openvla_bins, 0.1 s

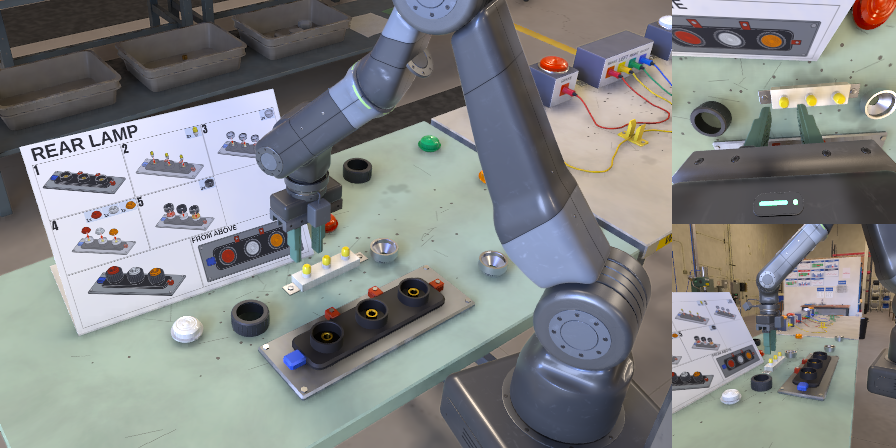R -49 42 1223, -2 80 60, 79 -35 50, 33. Base. Camera 1700, 2 -80 -60

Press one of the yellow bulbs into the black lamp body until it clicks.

128 131 130 128 128 128 76 128 128 128
